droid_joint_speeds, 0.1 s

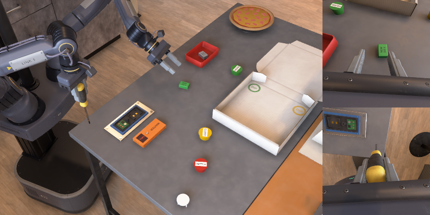R joints 28 24 68 85 -37 99 -134, 421 -172 238, 0 0 -100, -12 -99 0, 29. L joints 56 51 74 111 59 -45 67, 604 244 76, 81 -7 -58, -9 -100 -1, 48. Torso joints 412. Camera 1039 -834 1085, -29 61 -74, 92 39 -4

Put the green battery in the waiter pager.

[0.01, 0.00, 0.00, 0.00, 0.00, 0.00, 0.00, 1.00, -0.28, 0.06, -0.07, 0.08, -0.16, -0.38, 0.38, 0.57, 0.000]
